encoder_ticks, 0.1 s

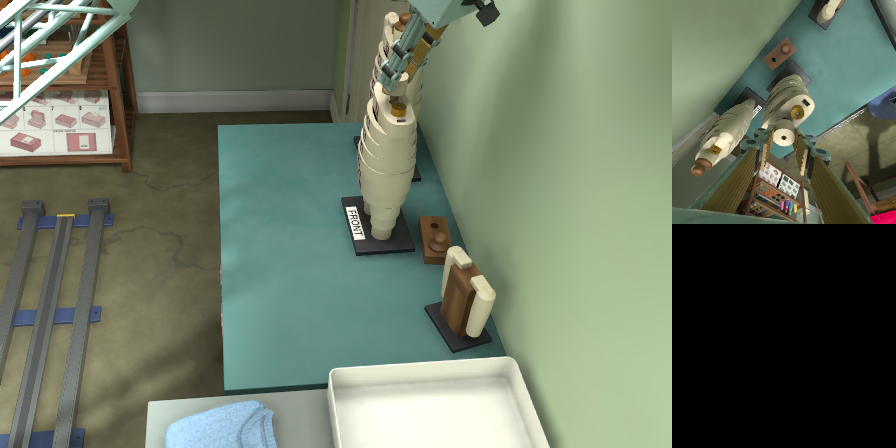R joints 15 53 49 22 84 72, 1015 -142 362, 1 38 -93, -100 2 0, 36. Torso joints 152. Base. Camera 86 -809 1010, 57 48 -66, 68 -73 7
2223,2656,2603,2293,3002,2869,36,152,0,0,2048

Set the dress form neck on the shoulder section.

2222,2657,2608,2293,2996,2867,25,152,0,0,2048
